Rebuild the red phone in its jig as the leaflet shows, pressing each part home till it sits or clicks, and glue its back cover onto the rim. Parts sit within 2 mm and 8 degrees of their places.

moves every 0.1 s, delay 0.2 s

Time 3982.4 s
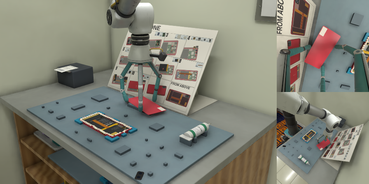C520 R504595477500600500413500450096t500445700i547527700m453527699e508475397

Rt500499500i502501500m498501500
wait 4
Rt500501500i498499500m502499500
Rt500506500i493496500m507495500
Rt500502500i498499500m501499500
Rt500502500i498498500m502498500
Rt500505499i495497499m505497499
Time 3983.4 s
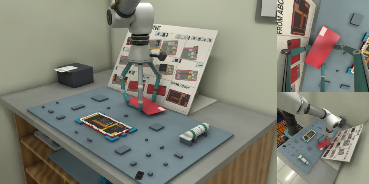C520 R504595477500600500414500450089t500448700i543525700m457525699e508475397

Ri496497500m503498500
Rt500503500i499499500m501499500
Rt500502500i498498500m502498500
hold
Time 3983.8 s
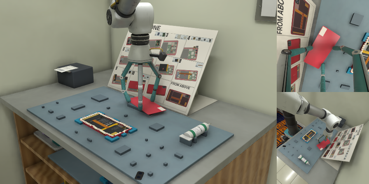C520 R504595477500600500413500450080t500452699i540524699m461523699e508475397

Ri499498500m501499500
Rt500501500i501500500m499500500
Rt500500501i502500500m497501500
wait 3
Rt500503499i497498500m503498500
Rt500506499i492495500m508495500
Rt500506499
hold
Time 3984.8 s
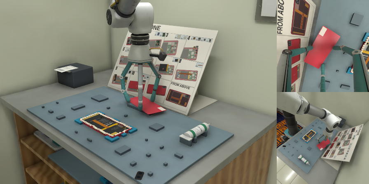C520 R504595477500600500413500450082t500452700i540524699m459524699e508475397

Rt500505500i497496500m502497500
Rt500504500i499497500m500498500
Rt500503500i500498500m499499500
Ri501498500
Rt500504500i499497500m500498500
Rt500506499i497496499m503497499
Ri496495499m503496499
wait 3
R499500499
hold
hold
R499499500
hold
R498498500
R498497499
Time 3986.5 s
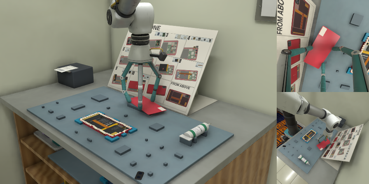C520 R504595477500600500414500450077t500452699i536523699m464523699e508475397

R498496499
R498496499
hold
hold
